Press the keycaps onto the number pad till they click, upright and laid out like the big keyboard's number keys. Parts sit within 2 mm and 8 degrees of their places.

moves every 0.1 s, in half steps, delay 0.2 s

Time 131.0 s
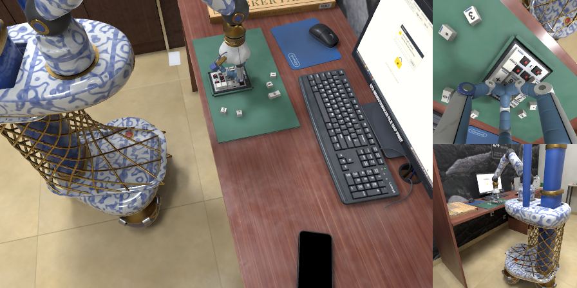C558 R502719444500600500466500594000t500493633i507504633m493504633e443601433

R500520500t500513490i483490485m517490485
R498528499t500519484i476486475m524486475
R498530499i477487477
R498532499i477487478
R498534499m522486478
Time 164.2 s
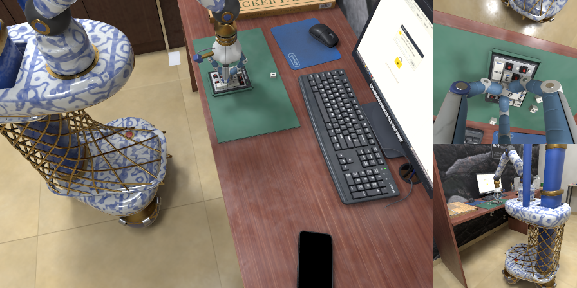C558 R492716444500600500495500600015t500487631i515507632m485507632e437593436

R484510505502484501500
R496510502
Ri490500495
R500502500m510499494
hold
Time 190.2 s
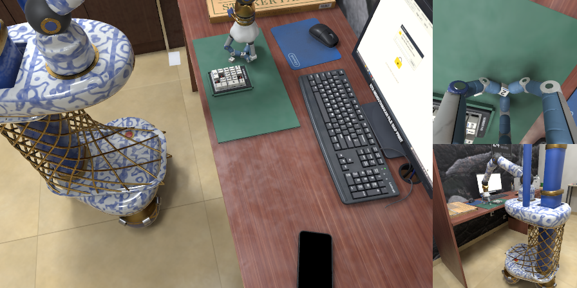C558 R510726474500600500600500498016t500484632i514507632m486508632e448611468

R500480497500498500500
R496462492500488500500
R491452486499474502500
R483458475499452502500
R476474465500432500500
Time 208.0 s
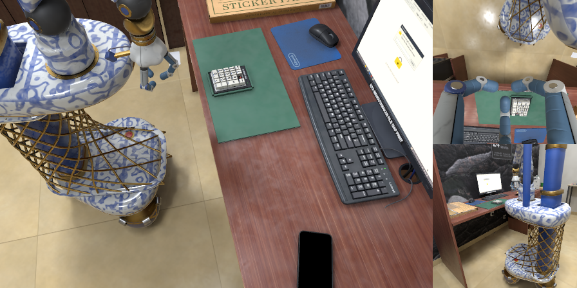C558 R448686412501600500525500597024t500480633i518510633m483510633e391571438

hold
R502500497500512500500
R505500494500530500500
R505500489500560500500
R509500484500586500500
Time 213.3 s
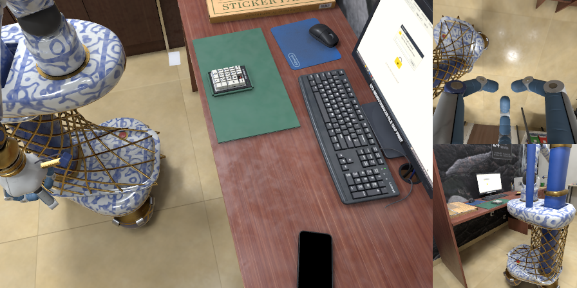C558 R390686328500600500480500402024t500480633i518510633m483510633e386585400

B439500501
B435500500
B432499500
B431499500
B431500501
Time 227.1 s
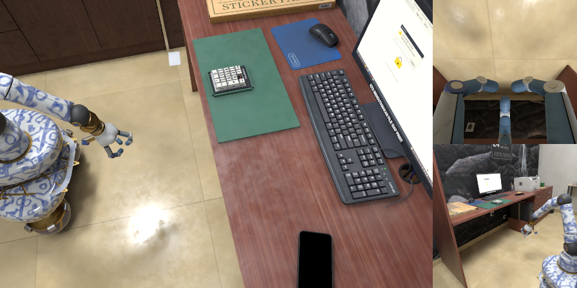C558 R394802431537593508526481595024t500480633i518510633m483510633e308693423

hold
hold
hold
hold
R501514498502504501500t500501500i499499500m501499500
R502532494500512503500t500503499i496498498m504498498
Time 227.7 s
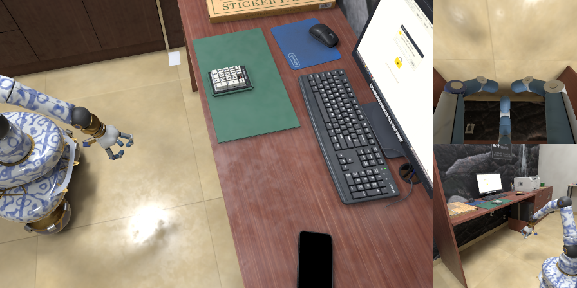C558 R394804431537593508526481595024t500480633i518510633m483510633e307696424

R505560489503520507500t500502500i498499500m501499500
R508584486503528510500t500503499i497498498m503498498
R510602483505536511500t500500501i500500501m499500501
R510606483505538511500
R510608483503538512500
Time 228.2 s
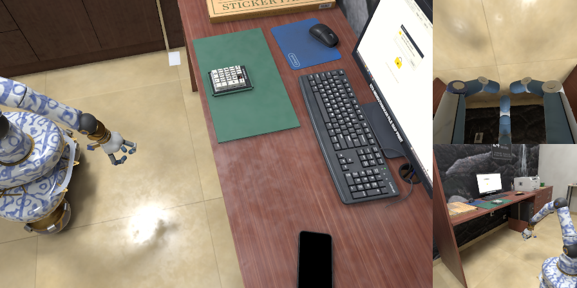C558 R396818428532595505543481588018t500482632i515509632m486508632e321702423

R510608483503538512500
R510608483503540510500
R510608480503538510500
R511608481503538512500
R511608481503538512500
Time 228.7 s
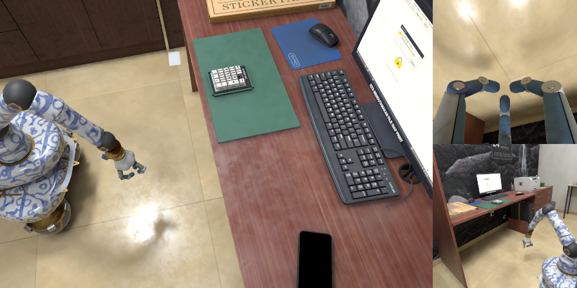C558 R398848423522598499573484566020t500482633i515509633m485509633e342721426

R510608483505538511500
R510608483505538511500
R511608481505538511500
R511608481503538510500
R510602483503536510500
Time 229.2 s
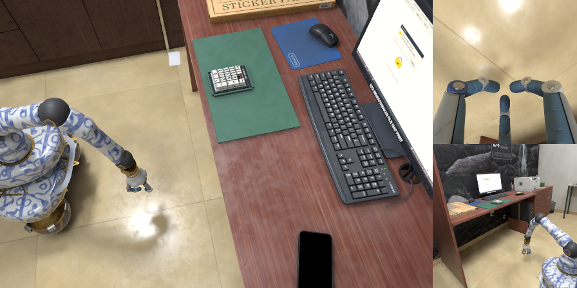C558 R401877418509600498593492536020t500482633i515509633m485509633e356748426

R509594484504532508500
R507568487504524505500
R503542492502516504500
R502518497
hold
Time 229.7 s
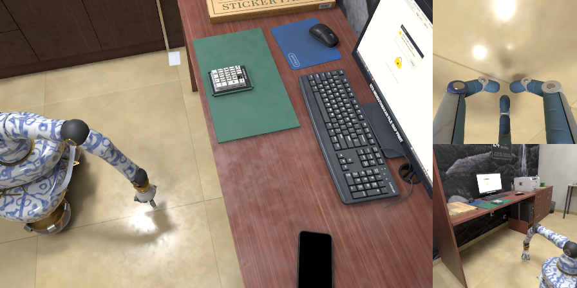C558 R403901414500600500600500508020t500482633i515509633m485509633e360771425

hold
hold
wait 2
B502500500
B504499500
B507497500
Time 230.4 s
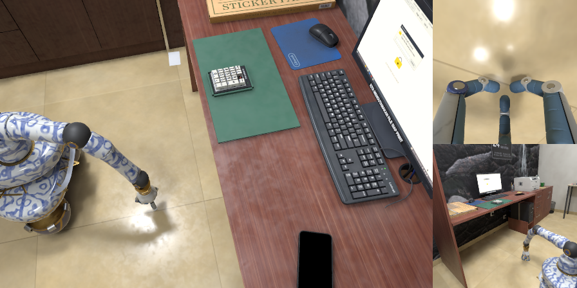C558 R403902414500600500600500506020t500482633i515509633m485509633e360772425

B511496500
B514496500
B517495500
B519494500
B523493500
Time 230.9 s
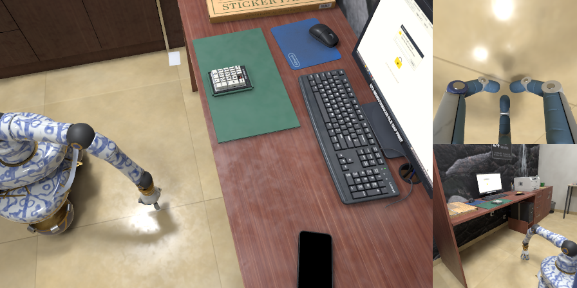C558 R409902413500600500600500506020t500482633i515509633m485509633e366772423

B525492500
B528491500
B531491500
B534490500
B535489500
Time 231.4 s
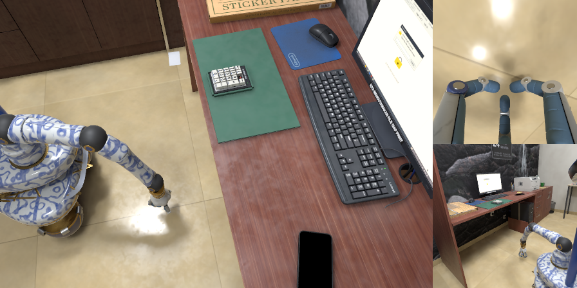C558 R422902409500600500600500506020t500482633i515509633m485509633e381772420

B537488500
B540487500
B543487499
B544487499
B546486500
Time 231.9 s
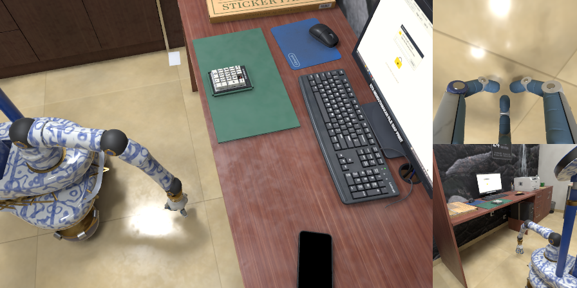C558 R443902404500600500600500506020t500482633i515509633m485509633e402772414

B548485500
B549485500
B550484500
B551484500
B553484500
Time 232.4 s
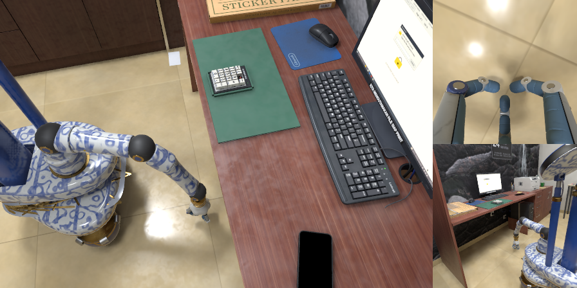C558 R469902398500600500600500506020t500482633i515509633m485509633e428772408

B554484500
B554483500
B554483499
B554483500
B555483500
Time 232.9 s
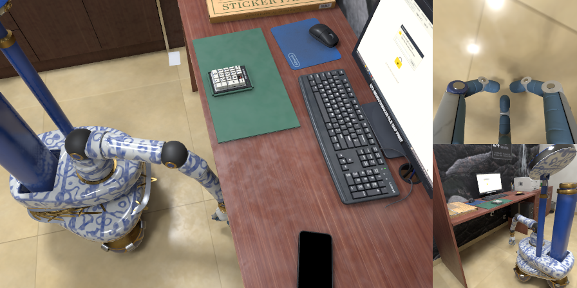C558 R498902391500600500600500506020t500482633i515509633m485509633e457772401

B554483500
B554483499
B554484500
B554484500
B553484500
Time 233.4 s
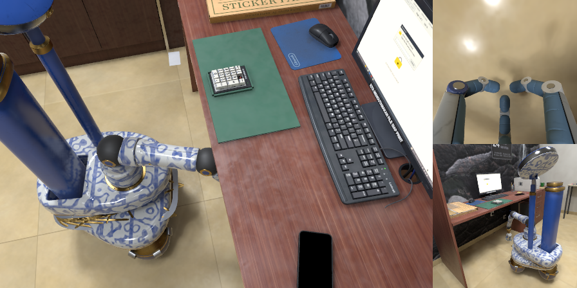C558 R527902383500600500600500506020t500482633i515509633m485509633e487772394

B551484500
B550484500
B549484500
B547485499
B545486500
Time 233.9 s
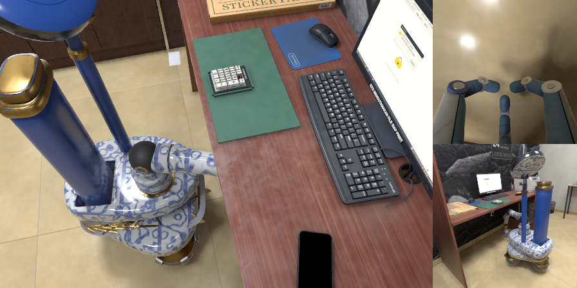C558 R556902377500600500600500506020t500482633i515509633m485509633e515772387

B544487500
B542487500
B540488499
B538488500
B536489500
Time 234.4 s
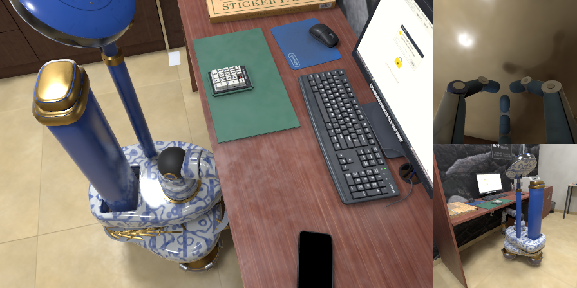C558 R580902371500600500600500506020t500482633i515509633m485509633e539772381

B533490500
B530491500
B528491500
B525492500
B522493500
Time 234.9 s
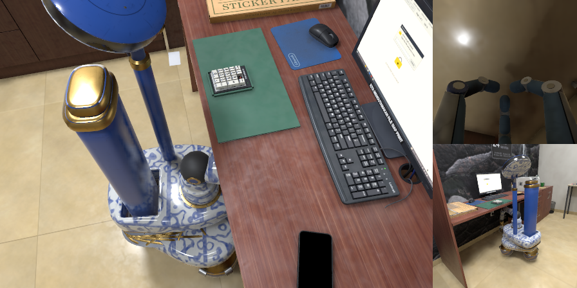C558 R599902366500600500600500506020t500482633i515509633m485509633e557772377

B519494500
B517495500
B514496500
B510497500
B507498500
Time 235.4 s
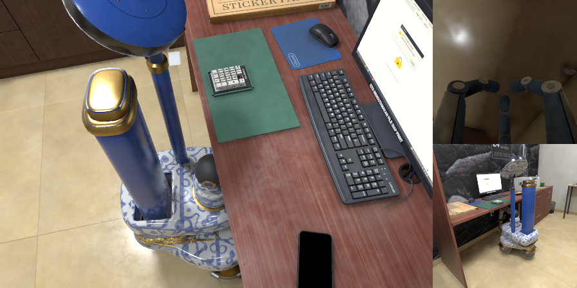C558 R610902363500600500600500506020t500482633i515509633m485509633e567772374

hold
hold
hold
R507500507501498498500
R514502518500496497500
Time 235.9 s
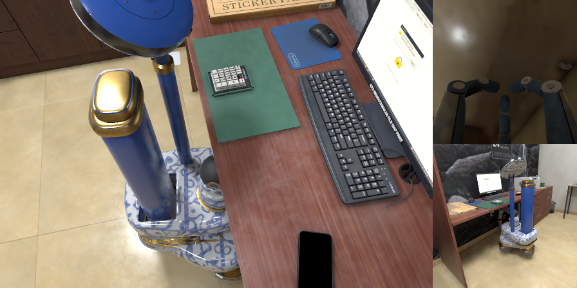C558 R612902363500600500600500506020t500482633i515509633m485509633e569772374

R529504536499494494500
R542506548501492491500
R548506557503490490500
R551506562501488488500
R550506561501490488500
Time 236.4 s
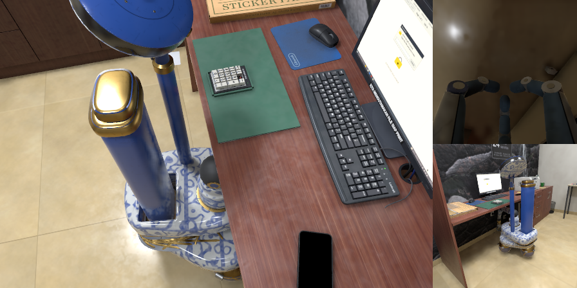C558 R619903371505600501599495511020t500482633i515509633m484509633e569775379

R547506554503490490500
R533504539501492491500
R521502525
hold
R503500502
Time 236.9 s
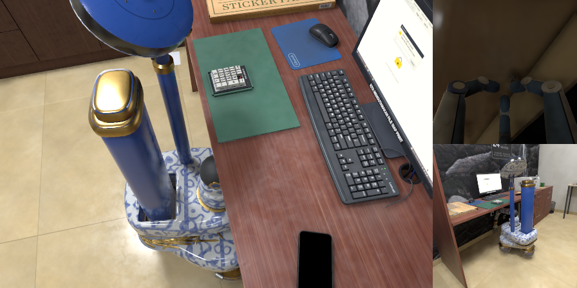C558 R631905385513599502597487519020t500482633i515509633m485509633e569782386

hold
R500500500
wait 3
R502506501501498498500t500498500i502501500m498501500
R504514501
R506522502
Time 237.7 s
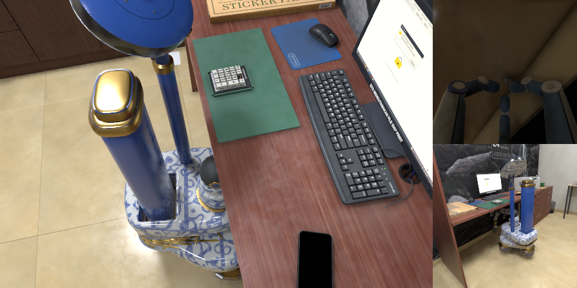C558 R632905385513599503597486519020t500482633i515509633m484509633e569782386

R505528504
R503528502
R503526500
R502522501
R500518500
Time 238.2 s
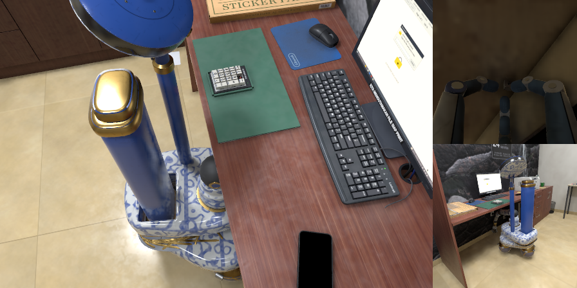C558 R633911386514599503597486520024t500480633i517510633m483510633e568792386

R500512500
R500508500
R502504501
R500502500
hold
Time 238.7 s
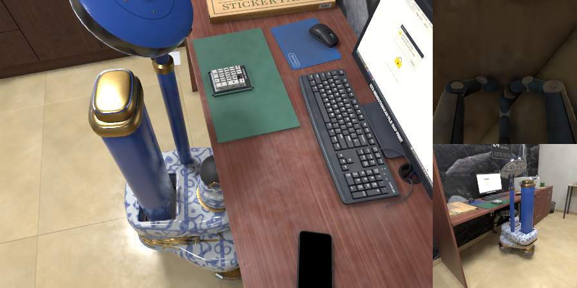C558 R633915386514599503597486520024t500480633i517510633m483510633e566796386

Rt500503500i497498500m503499500
Rt500506500i495497500m505498500
Rm505497500
Rt500505500i495497500m505497500
Rt500504500i495497500m505497500
Rt500504500i499500500m501500500
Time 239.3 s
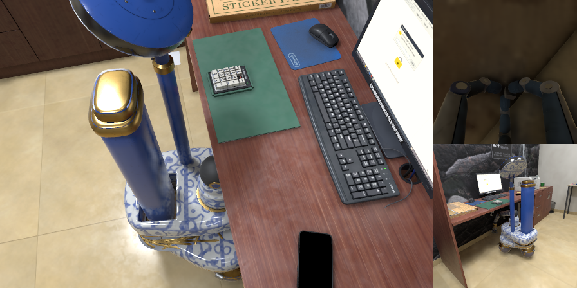C558 R633915386514599503597486520012t500486633i513507633m487507633e566796386

Rt500504500i500500499
Rt500505500m500501499
Rt500505500
Rt500503500i498500499m501499499
Rt500500498i495498497m504498497
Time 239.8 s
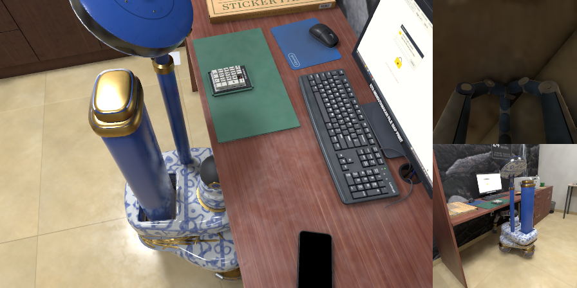C558 R633915386514599503597486520007t500493633i513507633m488507633e566796386

Rt500501497i494497496m506497496
Rm506497497
hold
Rm505499498
hold
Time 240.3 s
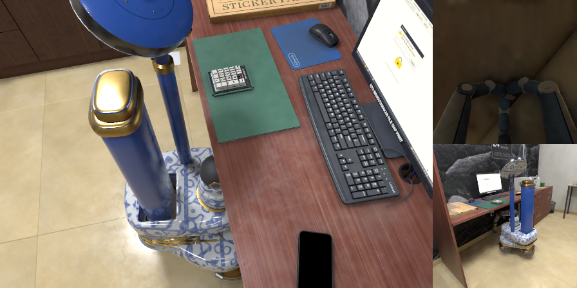C558 R633915386514599503597486520006t500493631i512506633m488505632e566796386

Rt500501499m506499497
hold
R500496500t500501500
R498492499
R490488497m506500497
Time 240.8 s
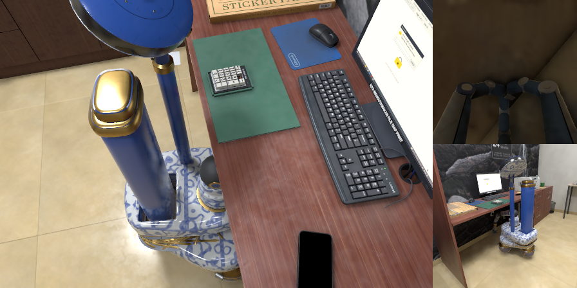C558 R633915386514599503597486520006t500493631i512506633m488505632e566796386

R481486496
R476486495
R478488496
R485494497
hold
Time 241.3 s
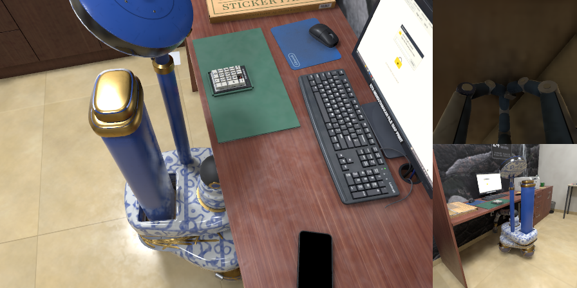C558 R628912385514599503597485520006t500493632i512506633m488506632e569787385

hold
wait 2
B499501500
B494503500
B486506500
B478509500
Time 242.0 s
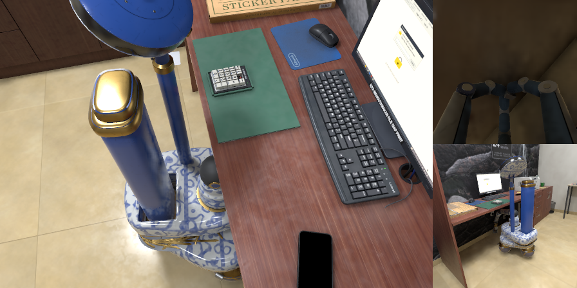C558 R627912385514599503597486520006t500493632i512506633m488506632e568786385

B471513500
B465516500
B458518501
B452520501
B448523500
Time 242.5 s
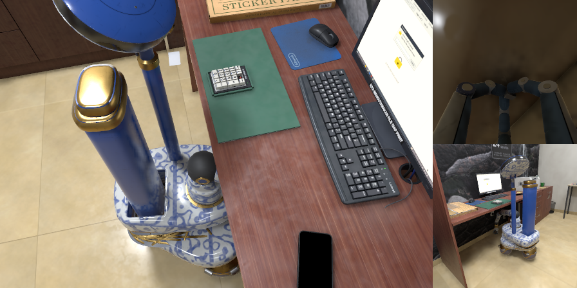C558 R612912391514599503597486520006t500493632i512506633m488506632e551786391

Ri494497496 B444525500
B440526501
B437527501
B435529500
Ri493499497 B434529500
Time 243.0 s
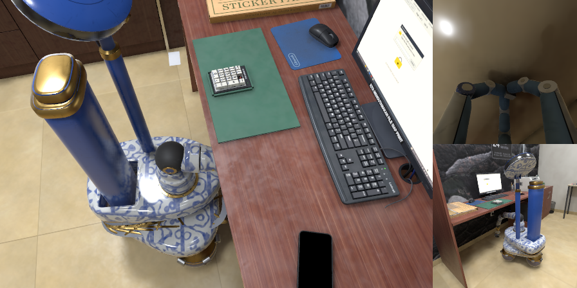C558 R582912402514599503597486520006t500493632i513505633m489506632e519786403

Ri493500497 B434529501
Rm505498497 B435528501
B437528500
B439527500
Rm506498496 B443525501
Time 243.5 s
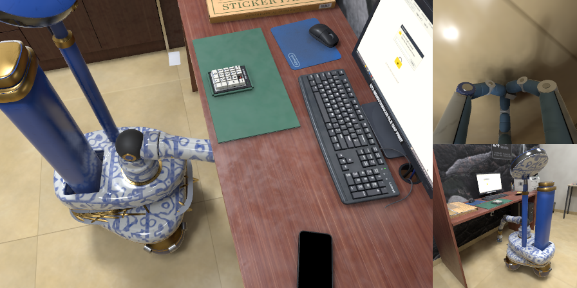C558 R546912416514599503597486521006t500493632i512504633m489506633e483786416

Ri493501496 B447523501
B452521500
Rm506497496 B457519500
B463516500
B469513500
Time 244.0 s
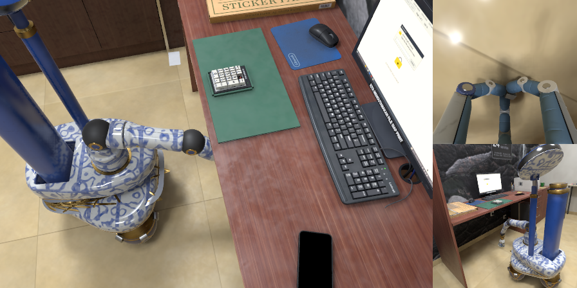C558 R516912427514599503597486521006t500493632i512505632m488506633e455786427

B476510500
Rt500500501m507499496 B484507501
B492504500
hold
Rt500500499
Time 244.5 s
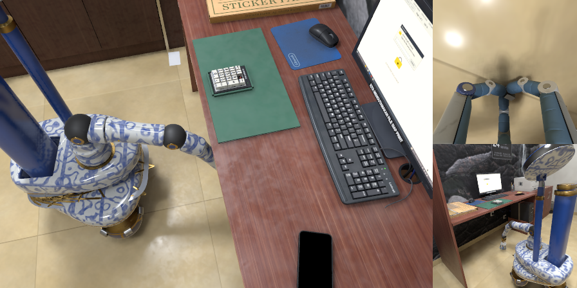C558 R502912432514599503597486521006t500493632i512505632m488505633e443786431

hold
hold
R490496497t500502498i495498497m506499497
R476492495
R454484492499500502500
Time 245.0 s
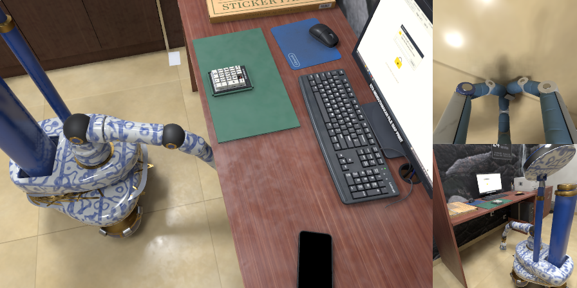C558 R502912431514599503597486521006t500493632i512505632m488505633e443785431

R435474490499500504500t500501499i494499497
R427466489
R425462488500500503500
R425458488499500504500
R429454488
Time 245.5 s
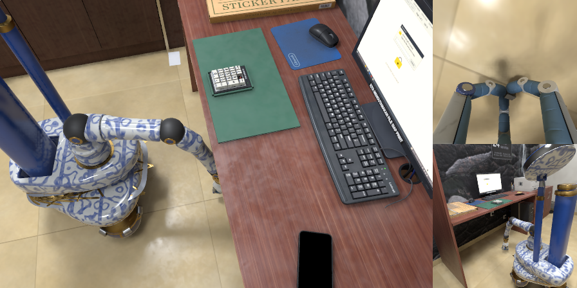C558 R487906429513599503597487521006t500493631i512505632m488505633e444768428

R434448489499500504500
R438444490500500507500m506498497
R443440490t500501500
R445436490499500504500
R450432491499502504500
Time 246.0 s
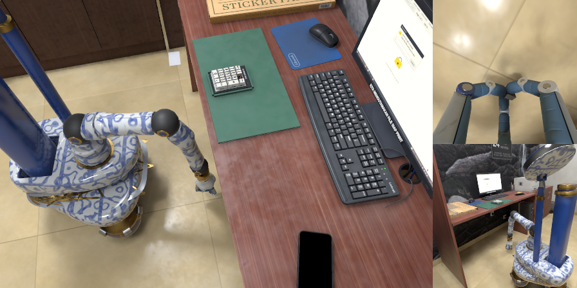C558 R469892426510600502597490521006t500493631i512505632m488505633e440750424

R453428490499502504500
R457422491499500504500
R461418492498500506500
R466416493i493500497
R469412495499500504500
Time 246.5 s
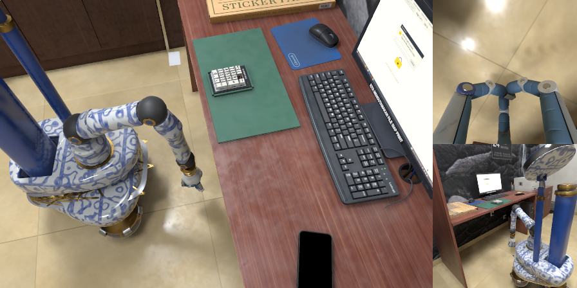C558 R456873424507600501598493520005t500493632i512505632m488505633e431729424

R474406496499500504500
R478400496499500504500m506499496
R481398496501500506500
R485394497501500506500
R490388497499500504500
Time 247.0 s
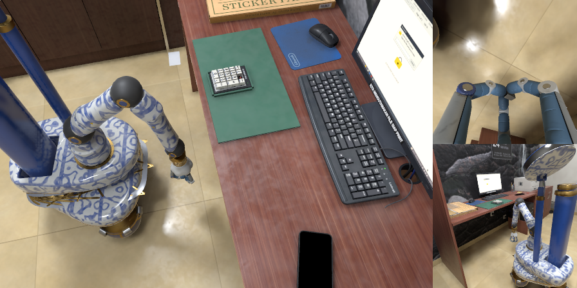C558 R448848422504600501598496520005t500494632i512505633m488505633e413708426

R492384497499500504500
R497384498499500504500
R501392498499500504500
R503418500
R503448500
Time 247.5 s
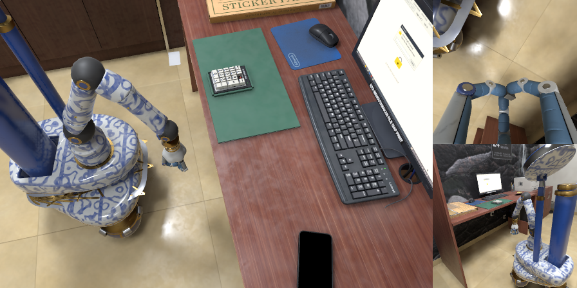C558 R445818422502600500598498521005t500494632i512505633m488505633e389693430

R503476500
hold
R503498500499502502500i494499496
hold
R500500500
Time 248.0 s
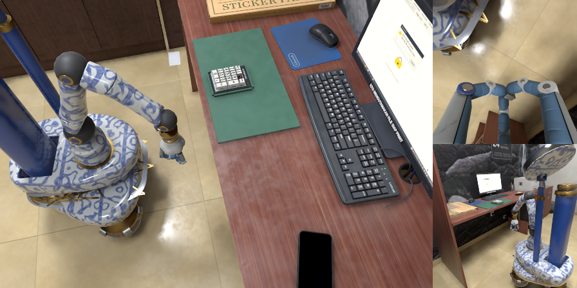C558 R445808421500600500598500520005t500494632i512505633m488505633e384692430

Rm507500496
R500496500
R500490500e500490503
R500484500e502482501
R500478500e502476501
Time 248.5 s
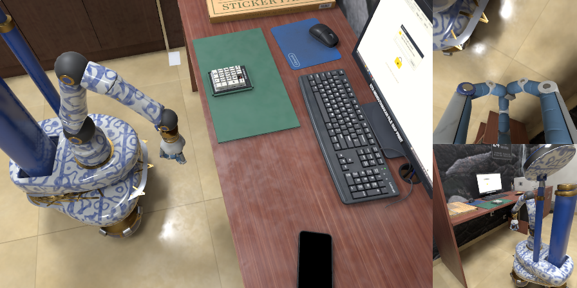C558 R445808421500600500598500520006t500494632i512505632m488505633e384691430

R500472500e502472501
R500464500e500464500
R500458500e500460500
R500454500e497458500
R500448500e493456500
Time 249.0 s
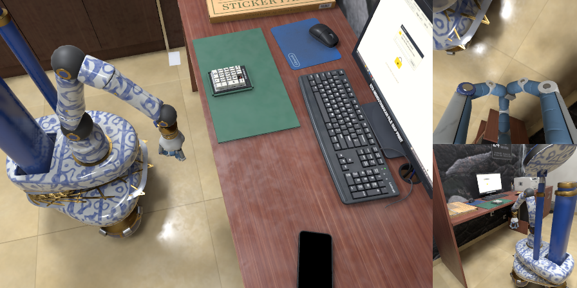C558 R445800421500600500598500520006t500494632i512505632m488505633e384683431

R500452500e496456499
R500456500e500458500
R500460500e502458501
R500458500e502458501
R500456500e500458500
